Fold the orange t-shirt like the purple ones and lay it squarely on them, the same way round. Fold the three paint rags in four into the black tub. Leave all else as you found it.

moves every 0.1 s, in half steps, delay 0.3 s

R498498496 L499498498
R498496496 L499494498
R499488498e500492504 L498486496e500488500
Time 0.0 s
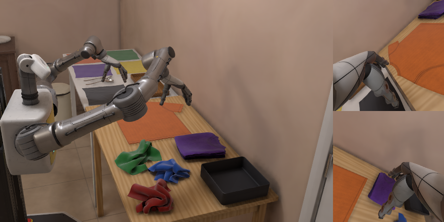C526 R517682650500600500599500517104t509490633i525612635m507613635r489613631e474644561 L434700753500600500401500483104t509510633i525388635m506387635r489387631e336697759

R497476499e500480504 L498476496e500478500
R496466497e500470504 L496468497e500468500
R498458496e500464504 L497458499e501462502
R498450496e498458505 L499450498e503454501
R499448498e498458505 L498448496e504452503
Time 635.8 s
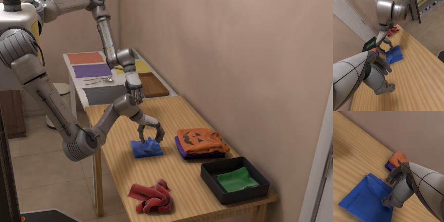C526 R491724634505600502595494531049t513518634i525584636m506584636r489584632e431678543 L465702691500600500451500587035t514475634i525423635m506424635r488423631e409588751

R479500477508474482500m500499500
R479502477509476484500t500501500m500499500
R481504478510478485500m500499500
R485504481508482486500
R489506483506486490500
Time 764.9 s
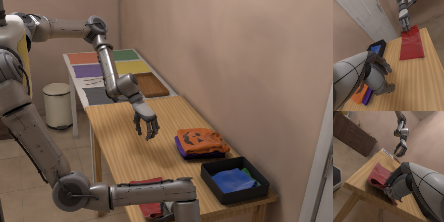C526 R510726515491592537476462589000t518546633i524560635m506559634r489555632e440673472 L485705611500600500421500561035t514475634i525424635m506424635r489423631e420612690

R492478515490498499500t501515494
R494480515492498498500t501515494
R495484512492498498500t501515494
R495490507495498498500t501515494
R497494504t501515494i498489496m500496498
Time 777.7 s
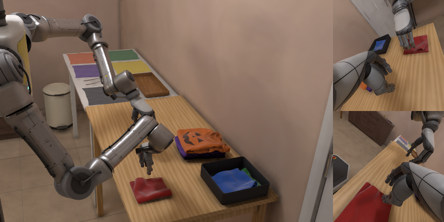C526 R490719569499600504464496593036t514525634i525577635m507577635r489578631e437679490 L482705621500600500415500553035t514475634i525424635m506424635r489423631e413612696

R516498434504500503500
R516498434e500492470
R516498441503500501500
R512498455
R509498466
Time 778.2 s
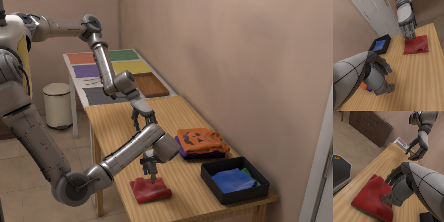C526 R495718553497600507464493593036t514525634i525577635m507577635r489578631e437678481 L482705621500600500415500553035t514475634i525424635m506424635r489423631e413612696

R502498483
hold
hold
hold
hold
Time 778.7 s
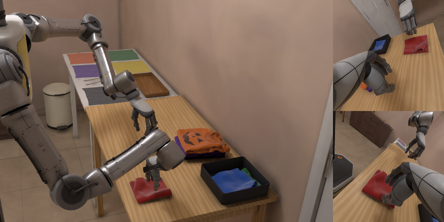C526 R497718545497600508464491593036t514525634i525577635m507577635r489578631e437676475 L482705621500600500415500553035t514475634i525424635m506424635r489423631e413612696

hold
hold
R498498501
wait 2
R499506498
R501514497
R503520496
R503522496503498501500
R504524498
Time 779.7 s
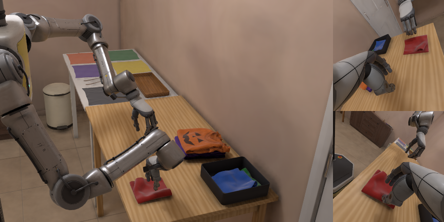C526 R497719545497600508464492593036t514525634i525577635m507577635r489578631e437676475 L482705621500600500415500553035t514475634i525424635m506424635r489423631e413612696

R504526498
R502526499502500499500
R501524497
R501522497
R501518497500498500500
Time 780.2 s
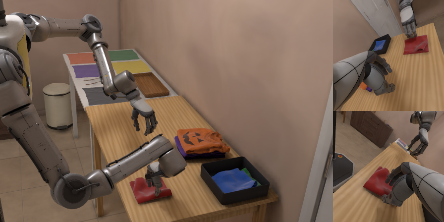C526 R499726544496600509463490592036t514525634i525577635m507577635r489578631e437677477 L482705621500600500415500553035t514475634i525424635m506424635r489423631e413612696

R499514498
R499510498500500500500
R497508499
R497508499
R497506499
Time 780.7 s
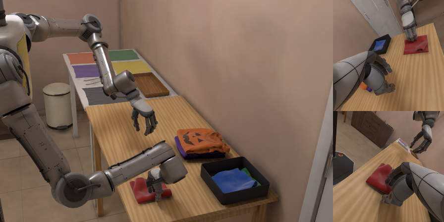C526 R499732544496599510462489592036t514525634i525577635m507577635r489578631e437677478 L482705621500600500415500553035t514475634i525424635m506424635r489423631e413612696

R500504500
hold
hold
R498504501503500501500t500501500i500499500m500498500r500499500
R497504504t500502500i500499500m500499500r500496500
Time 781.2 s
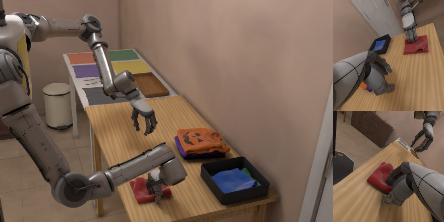C526 R499733544496599510462490592036t514525634i525577635m507577635r489578631e437677479 L482705621500600500415500553035t514475634i525424635m506424635r489423631e413612696

R496504505504500500500t501508498i500496499m500498499r500494500
R496504505505500502500t501513497i500494499m500497499
R496504505t501518496i499492499m500496499
R496500505t500510498i499495499r500499500
R496496505499500498500t500510497i499493498m500495499r500498500
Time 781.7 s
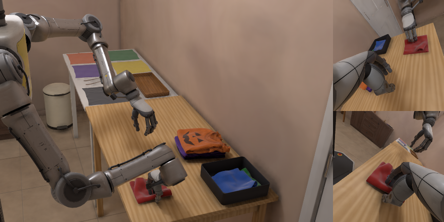C526 R499733544496599511463488592029t515529633i525574635m507575635r489573631e437677479 L482705621500600500415500553035t514475634i525424635m506424635r489423631e413612696

R495496503496500497500t500508498r500497500
R495498503494500497500t499507498i500494499m500496499r500497500
R497498504491500496500t499506499m500497500r500497500
R498496505488500495500t499505499i500496500m500497500r500497500
R497494506485500494500t499505498i500495499m500497500r500497500
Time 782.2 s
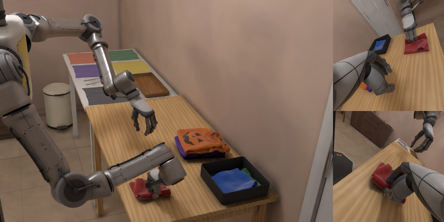C526 R498734546496599510463489592006t518545630i524566633m507569634r489569631e437678479 L482705621500600500415500553035t514475634i525424635m506424635r489423631e413612696

R494496506483500493500t499506498i499494499m500496500r500497500
R496496505483500493500t499507498r500497500
R497496504488500495500t500508497i499494498m500497499
Rt500509497i500493498m500496499r500498500
Rt500508497
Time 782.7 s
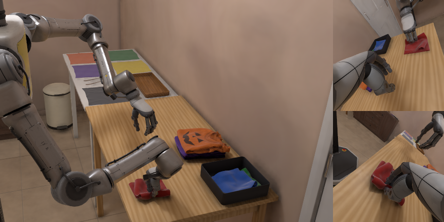C526 R498733547501600497463503593002t518546630i524563634m507565634r489564631e437678480 L482705621500600500415500553035t514475634i525424635m506424635r489423631e413612696

Rt500507498i500494499
Rt500506499i499495499r500498500
Rt499503500i499496499m500498500
Rt499501500i500498499r500498500
Rt499499500r500498500
Ri500499500m500499500
Rt499498500
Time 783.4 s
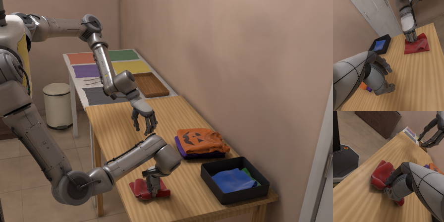C526 R498733547503600493463507592002t518545632i524563635m507563635r489561631e437677481 L482705621500600500415500553035t514475634i525424635m506424635r489423631e413612696

Rt499498501i500501501
Rt499498501
Rt499498501m500501500
hold
Rr500499500
hold
R496498502496500497500r499500500
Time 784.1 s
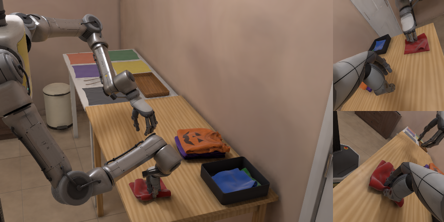C526 R498733547503600493463507592006t517540634i525563635m507563635r489559631e437677481 L482705621500600500415500553035t514475634i525424635m506424635r489423631e413612696

R496498505488500495500t500499500r500503500
R496498505480500493500m500499500r500505500
R495496507477500492500
R495496507479500491500t500501500i500499500m500498500r500501500
R496498505482500492500t500506498i500497499m500499500r500496500
Rt501514496i499493498m500498499
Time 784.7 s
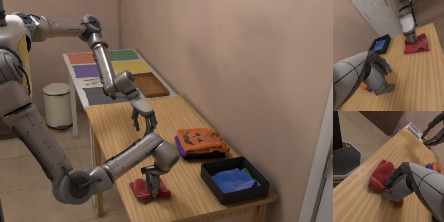C526 R498733547506599485463516591008t517539634i524563635m507563635r489561631e438677482 L482705621500600500415500553035t514475634i525424635m506424635r489423631e413612696

Rt502518493i499490496m499496498
R500498496503500501500t501516494r500498500
R500498496505500502500t501515494
R499500498505500502500t501515494
Rt501515494
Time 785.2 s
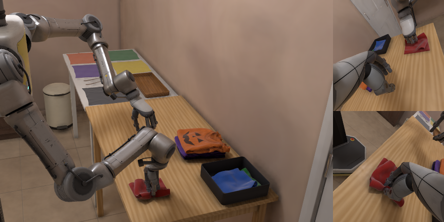C526 R498732548511596473464529589001t518544633i525561635m507562634r489559631e439677484 L482705621500600500415500553035t514475634i525424635m506424635r489423631e413612696

Rt501515494
Rt501515494
Rt501515494
Rt501515494
Rt501515494
R497496499503500501500t501515494
R497490499505500502500t501515494
R498486501509500504500t501515494
R498480501512500505500t501515494
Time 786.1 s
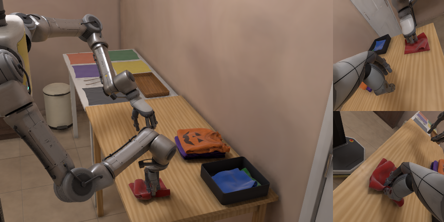C526 R498732548510597476464526590001t518544633i525560634m506562634r489558631e439677483 L482705621500600500415500553035t514475634i525424635m506424635r489423631e413612696

R497476504515502506500t501515494e496502502
R496476505517502507500t501515494i498491497
R496474505520502507500t501515494
R497472504520502507500t501515494
R498472505520502507500t501515494
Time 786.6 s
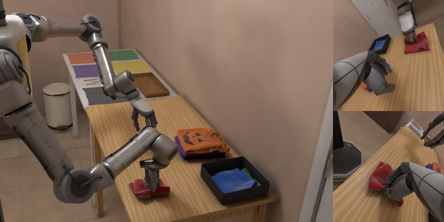C526 R497728549506599485464516592001t518544633i525560634m506562634r489558631e438677482 L482705621500600500415500553035t514475634i525424635m506424635r489423631e413612696

R498474505517502507500t501515494m500495498
R496476505517502507500t501515494
R496478505515500506500t501515494
R496482502512500505500t501515494
R498486501509502504500t501515494
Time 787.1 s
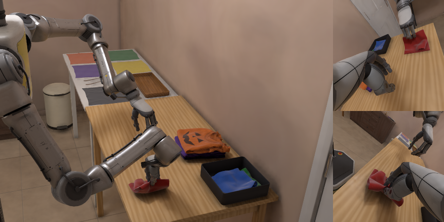C526 R497722552499600502465498594001t518545633i525561635m506562634r489558631e437678481 L482705621500600500415500553035t514475634i525424635m506424635r489423631e413612696

R498492501506502503500t501515494
R498496501503500501500t501515494
R497498499t501515494
Rt501515494
Rt501515494
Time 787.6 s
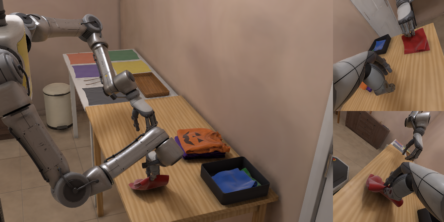C526 R496718553495599513466486593000t518545633i525561635m506562634r489558631e436678480 L482705621500600500415500553035t514475634i525424635m506424635r489423631e413612696

Rt501515494
R498494501t501515494r500499500 L497498499
R496486505t501515494 L493496499
R496476509497502499500t501515494 L488494500499498498500
R495470512t501515494 L487492500
R494464515497502499500t501515494 L485492501501498497500
R494460515497502499500t501515494 L484492500
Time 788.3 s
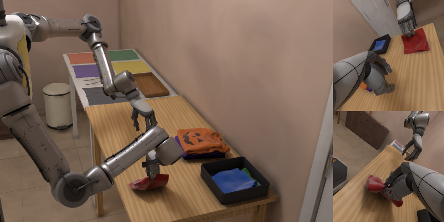C526 R496716554495599513466486593000t518545633i525561635m506562634r489557631e436678480 L482705621500600500415500553035t514475634i525424635m506424635r489423631e413612696

R495456512496504497500t501515494 L481492499499500498500
R495456512495506498500t501515494 L481490499498498496500
R496456509496506500500t501515494 L478488501498498496500
R497458506497506499500t501515494e511496512 L476490502
R497460504496508497500t501515494 L477488499498498496500
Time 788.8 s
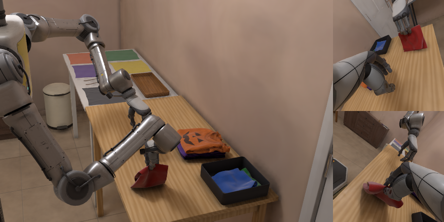C526 R495707557497600510468490594000t518545633i525561635m506562634r489557631e438677481 L478703621502600499415502552035t514475634i525424635m506424635r489423631e409613698

R500462500495510498500t501515494 L477488499498498496500
R503462496496516500500t501515494 L473488501
R504462495496522500500t501515494 L473488501498498496500
R505462493496526500500t501515494 L474488498
R505464493495530498500t501515494 L474488498498498496500
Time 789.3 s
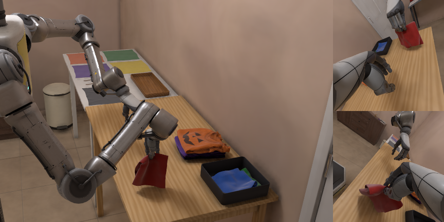C526 R495696559499600505475495597000t518545633i525561635m506562634r489557631e441676482 L473700622505600498414505550035t514475634i525424635m506424635r489423631e402614701

R507470492495530498500t501515494 L475488500
R507476492496528500500t501515494 L475488500496498497500
R509482491498528501500t501515494 L477488499
R507486492500528500500t501515494e488508511 L478490501498498496500
R507490492499526498500t501515494e486510512 L477490499
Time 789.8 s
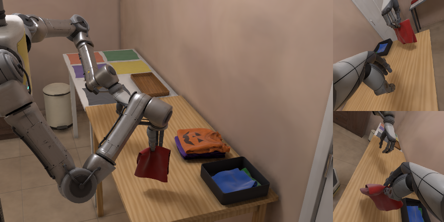C526 R497686557500600501500499600000t518545633i525561635m506561634r489557631e441676482 L466697622508600497413508549035t514475634i525424635m506424635r489423631e395614704

R507492492499528498500t501515494 L477490499499500498500
R508492489500530500500t501515494 L481490499499500498500
R509492488500530500500t501515494 L484492500499498498500
R509492488499532498500t501515494 L486492499499498498500
R509492488499532498500t501515494 L486494499
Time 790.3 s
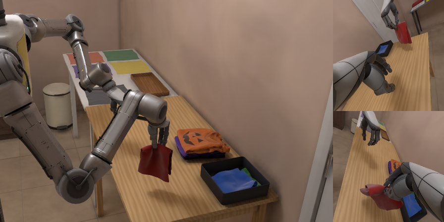C526 R499683555500600500526501596000t518545633i525561635m506561634r489557631e438678484 L460694622510599494413512548035t514475634i525424635m506424635r489423631e389615706

R508492489500532500500t501515494 L488494500499500498500
R509494488500534500500t501515494 L491496500e498494501
R509494488499534498500t501515494 L493496499
R509496488499532498500t501515494
R508496489500532500500t501515494 L498498496
